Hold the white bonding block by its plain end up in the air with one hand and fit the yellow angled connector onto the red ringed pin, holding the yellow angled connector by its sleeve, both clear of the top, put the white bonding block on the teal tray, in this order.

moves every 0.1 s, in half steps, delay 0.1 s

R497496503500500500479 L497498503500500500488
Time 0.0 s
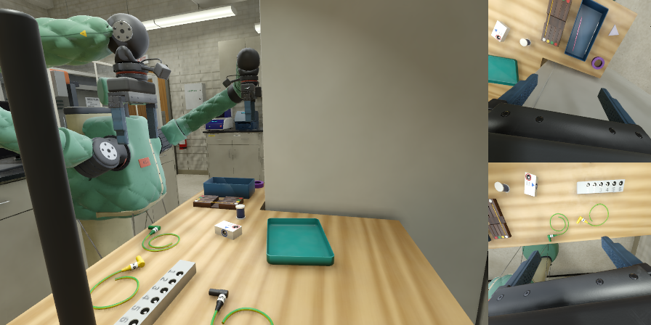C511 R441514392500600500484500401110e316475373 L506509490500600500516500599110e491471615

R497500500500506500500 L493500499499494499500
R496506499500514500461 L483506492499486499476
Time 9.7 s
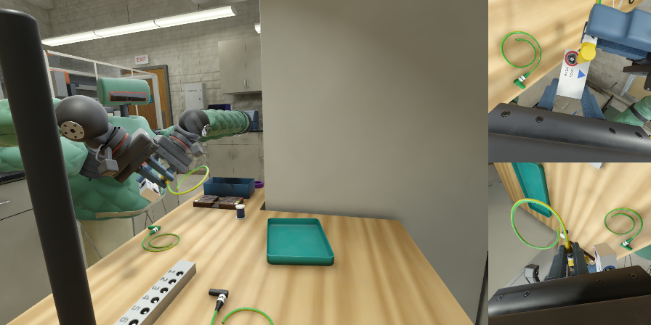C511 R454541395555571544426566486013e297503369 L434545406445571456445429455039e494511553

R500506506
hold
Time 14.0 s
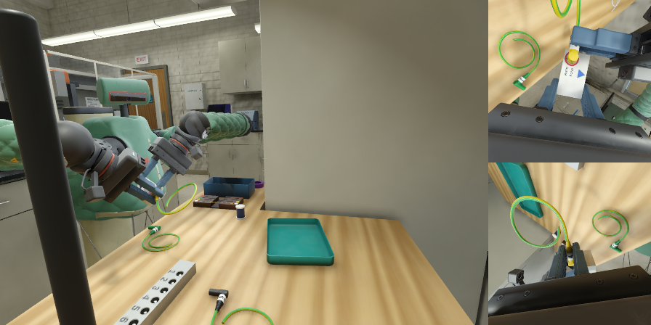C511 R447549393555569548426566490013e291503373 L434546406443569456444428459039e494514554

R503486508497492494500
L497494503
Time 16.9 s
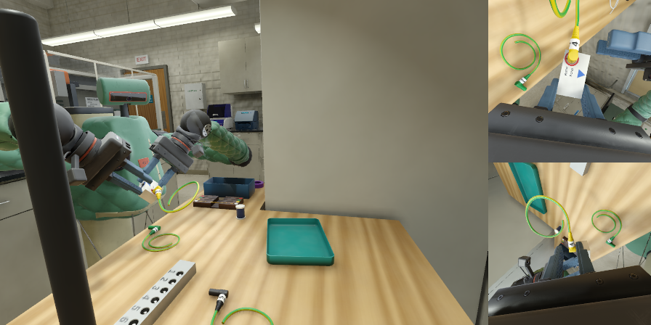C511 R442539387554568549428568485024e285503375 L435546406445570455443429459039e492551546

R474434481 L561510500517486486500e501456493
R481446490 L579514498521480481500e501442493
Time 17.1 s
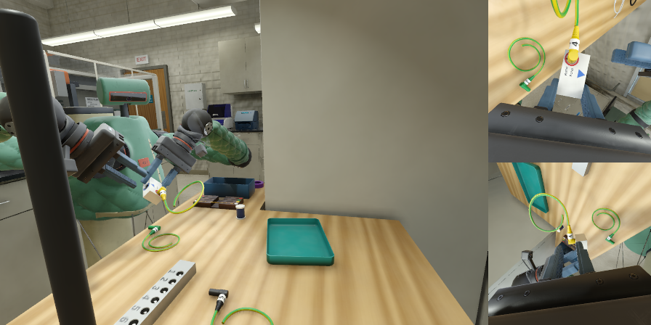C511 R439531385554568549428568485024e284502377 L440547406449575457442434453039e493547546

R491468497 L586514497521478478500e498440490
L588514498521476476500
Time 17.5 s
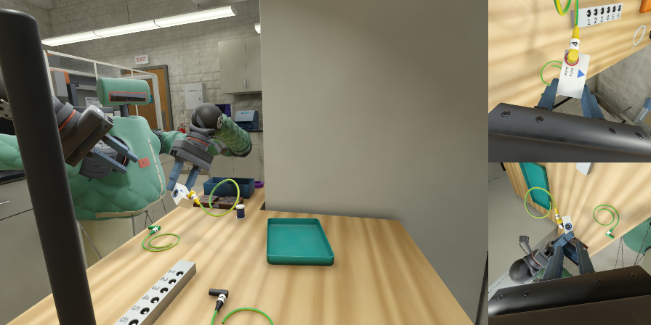C511 R437526383554568549428568485024e283502377 L457551405466586463442450436039e493537546

L586512500518474476500
L589512500516474474500
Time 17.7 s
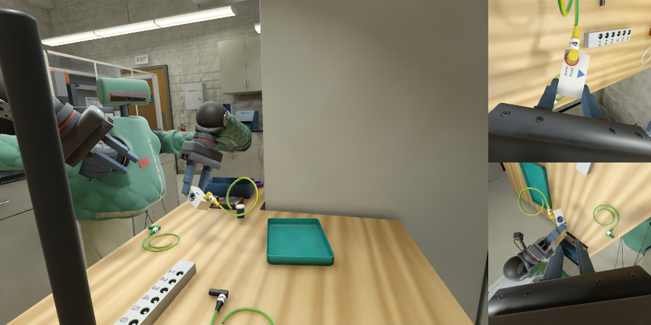C511 R437526383554568549428568485024e283502377 L467553404477591467445460427039e493530546

L588510498514474474500
R499496501 L589512500512474473500
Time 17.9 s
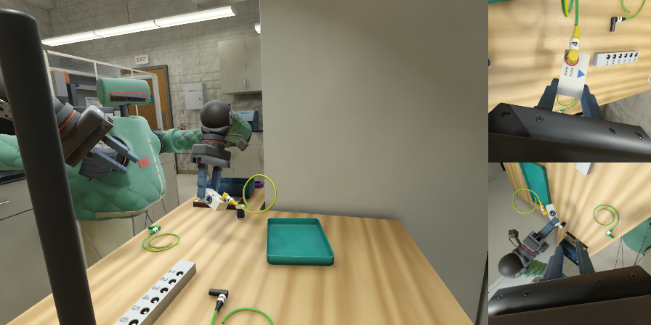C511 R437526383554568549428568485024e283502377 L477554404489595471449470420039e492524545

L588510501512474473500
L588510498509474473500
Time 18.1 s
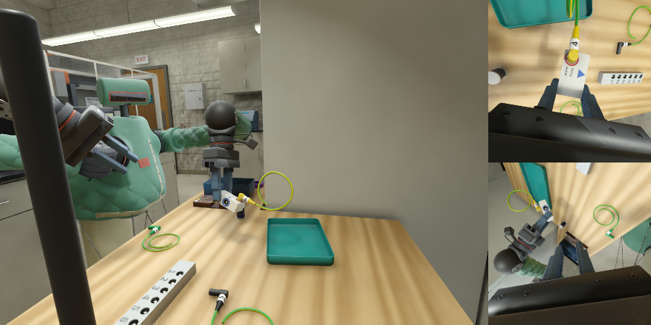C511 R437526383554568549428568485024e283502377 L486556403500597476455479413039e490520543

L588518498508474472500
L589528500508474472500
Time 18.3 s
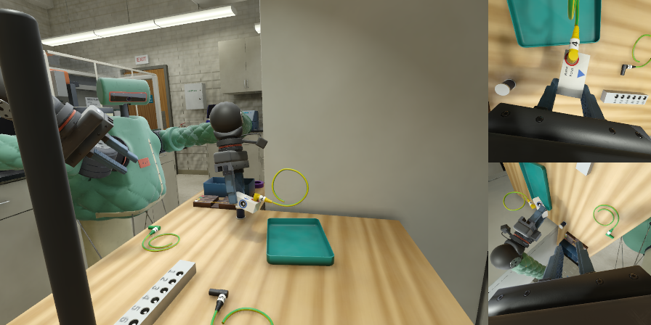C511 R437526383554568549428568485024e283502377 L496558403512597480462486409039e488516541

L586538500506474470500e476520455
L583546500504476470500e479534455
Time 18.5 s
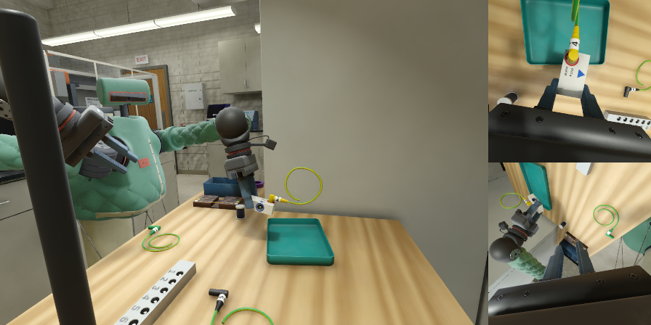C511 R437526383554568549428568485024e283502377 L509562403526596487472494404039e486515536

L569556500502480474500
L547558500501486482500
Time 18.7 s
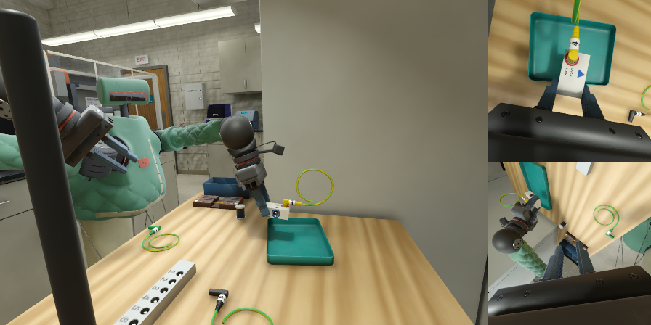C511 R437526383554568549428568485024e283502377 L516566402535593490479497402039e485517535

L521550501501494490500
L506540503
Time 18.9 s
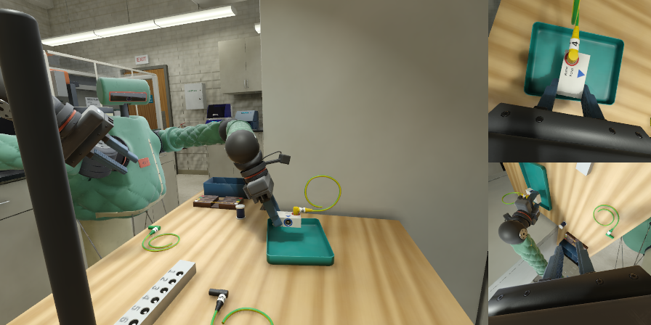C511 R438526383554568549428568485024e283502377 L522573402542591493484499401039e484519533

L497530503
L497520503
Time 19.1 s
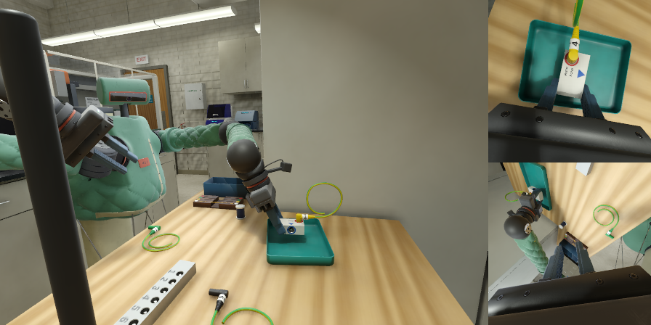C511 R437526383554568549428568485024e283502377 L523578402543590493485500401039e484522532

L499508501
hold
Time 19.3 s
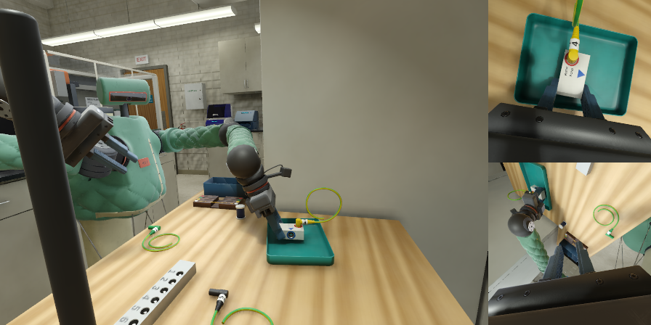C511 R437526383554568549428568485024e283502377 L523581402543590493485500401039e484523532

hold
hold
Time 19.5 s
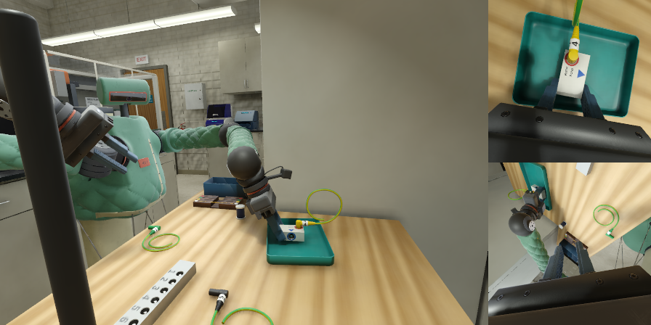C511 R437526383554568549428568485024e283502377 L523582402543590493485500401039e484524532

L497496503
L497500503
L497504503
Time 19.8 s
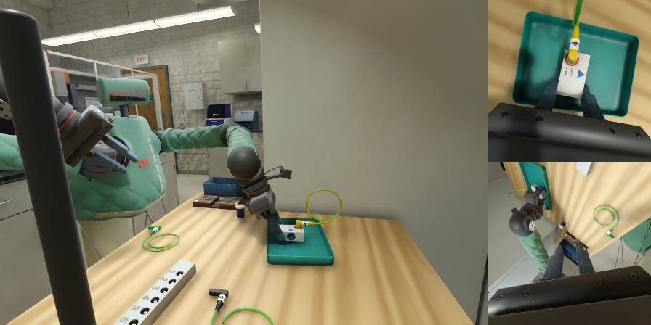C511 R437526383554568549428568485024e283502377 L523582402543590493485500401039e484524532

L497506503
L499504501
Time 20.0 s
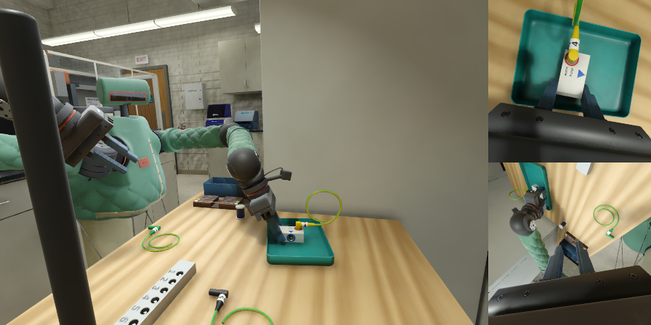C511 R437526383554568549428568485024e283502377 L522583402543590493485500401039e484524532

L500504503
L499506504
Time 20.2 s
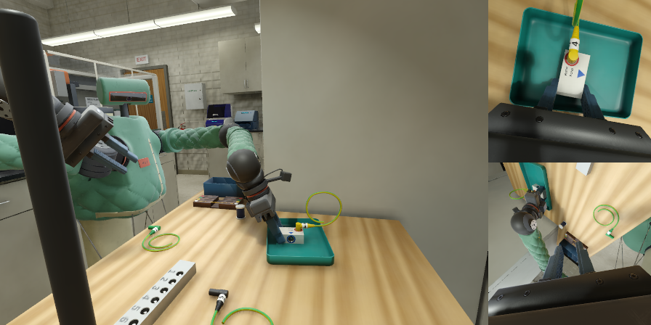C511 R437526383554568549428568485024e283502377 L523583402543590493485500401039e484524532

L497494503500500500500
hold
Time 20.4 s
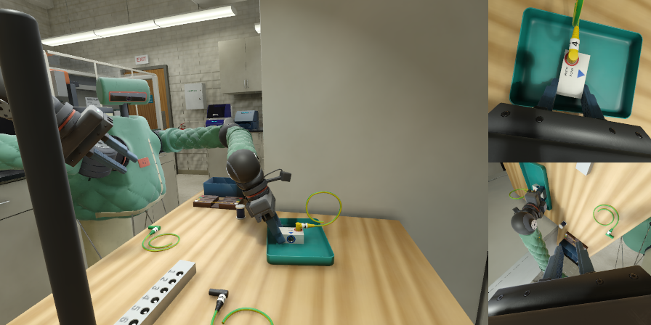C511 R437526383554568549428568485024e283502377 L522583402543590493485500401039e484524532

hold
hold
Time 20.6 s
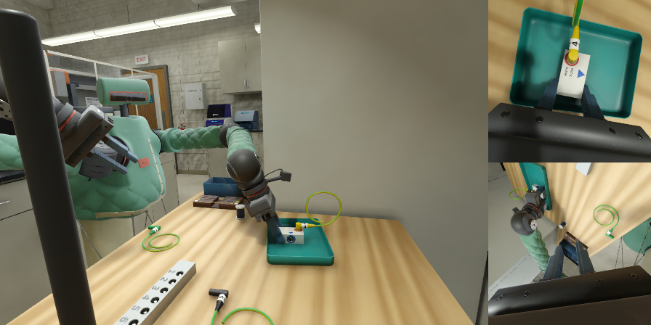C511 R438527383554568549428568485024e283502377 L523583402543590493485500401039e484524532

hold
hold
L500496503500500500516
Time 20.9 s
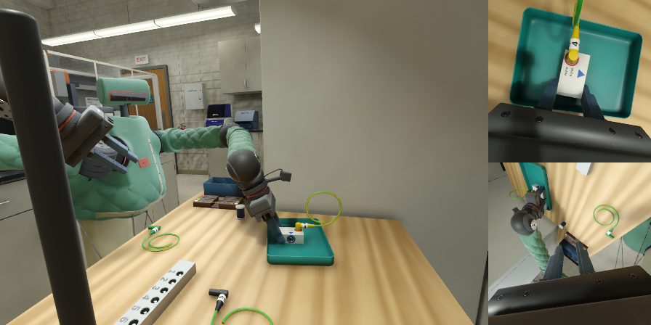C511 R437526383554568549428568485024e283502377 L522583402543590493485500401039e484524532

hold
hold
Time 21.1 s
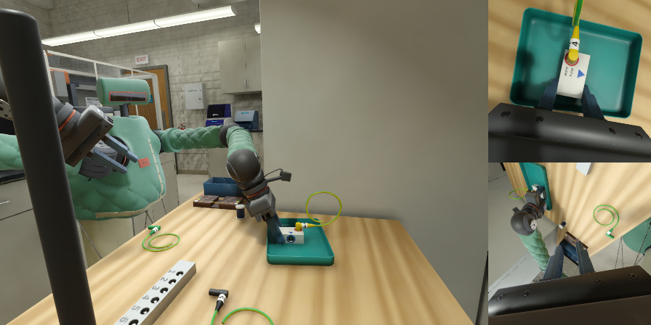C511 R437526383554568549428568485024e283502377 L523583402543590493485500401039e484524532

L497496503
L494492503
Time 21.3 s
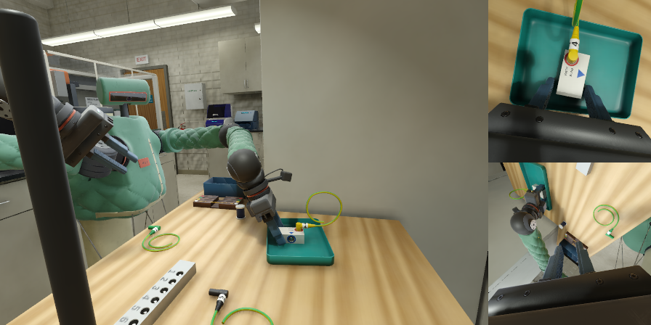C511 R437526383554568549428568485024e283502377 L523583402543590493485500401055e484524532

L490480504
L482460505
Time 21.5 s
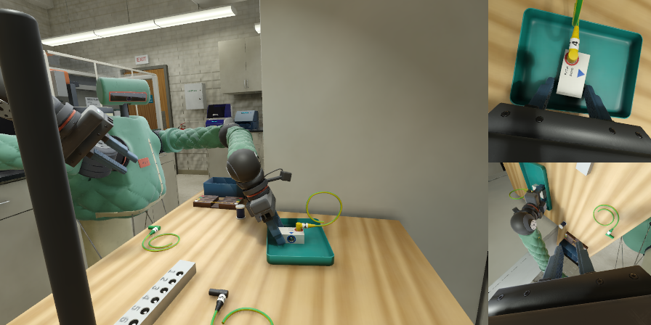C511 R437526383554568549428568485024e283502377 L522583402543590493485500401055e484524532

L473432508
L468412508
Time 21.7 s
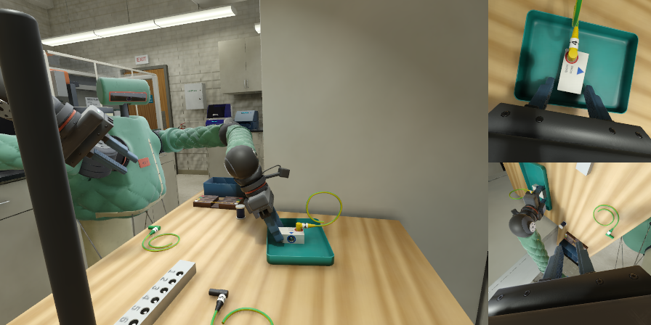C511 R437526383554568549428568485024e283502377 L521579402543590493485500401055e484522533

L469406506
L475414506
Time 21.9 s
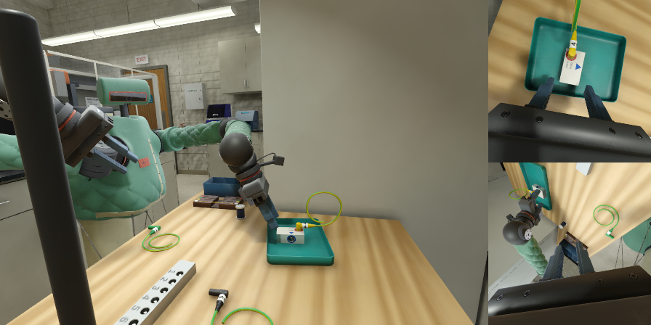C511 R437526383554568549428568485024e283502377 L517567403543590493485500401055e484514534

L482426505
L489438503
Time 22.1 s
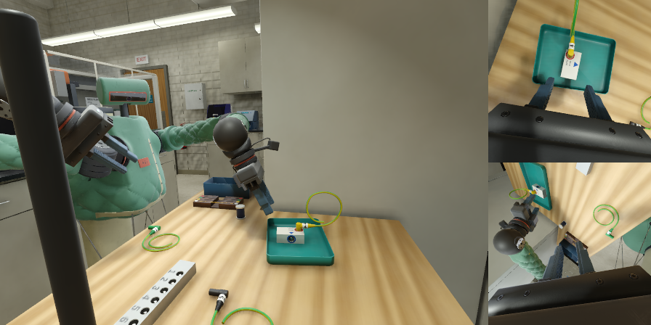C511 R437526383554568549428568485024e283502377 L515561403543590493485500401055e483512534

L492454503
L493468504
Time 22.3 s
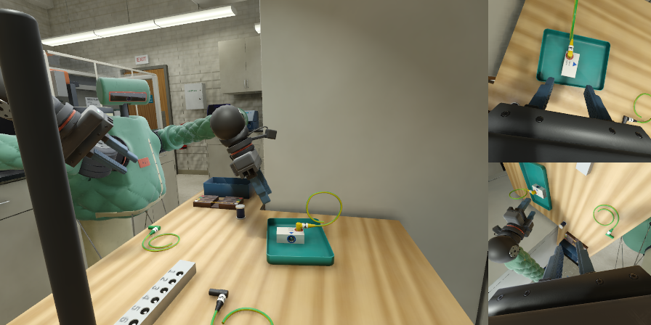C511 R437526383554568549428568485024e283502377 L514554403543590493485500401055e483508534

hold
hold
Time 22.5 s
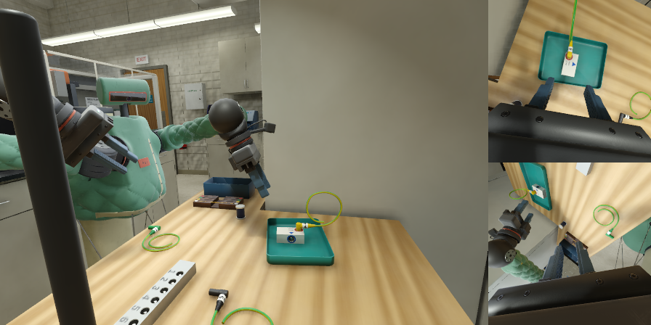C511 R437526383554568549428568485024e283502377 L513551404543590493485500401055e482506535

hold
hold
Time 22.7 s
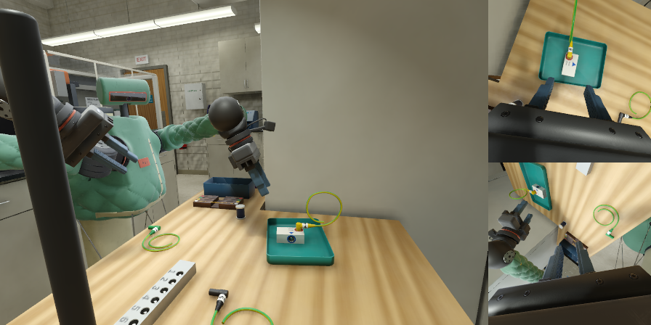C511 R437526383554568549428568485024e283502377 L513551404543590493485500401055e482506535

hold
hold
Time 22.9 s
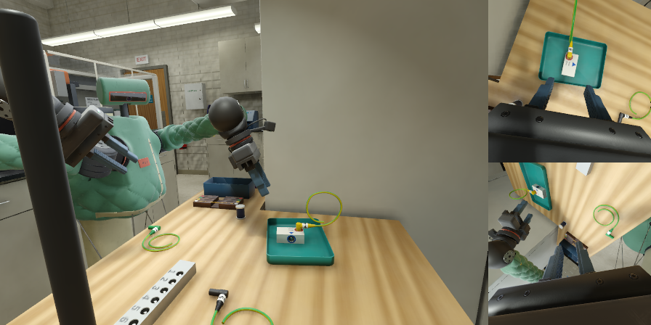C511 R437526383554568549428568485024e283502377 L513551404543590493485500401055e482506534

hold
hold
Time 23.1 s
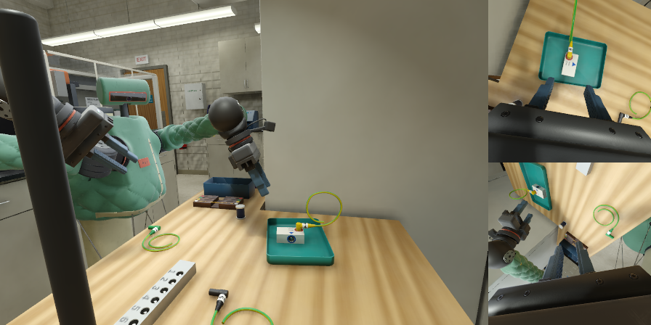C511 R437526383554568549428568485024e283502377 L513551404543590493485500401055e482506534

hold
hold
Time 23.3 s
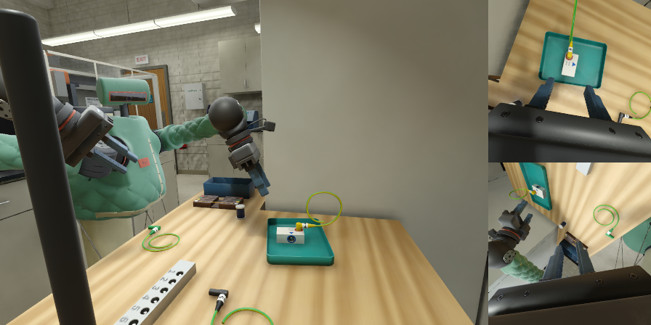C511 R437526383554568549428568485024e283502377 L513551404543590493485500401055e482506534

done
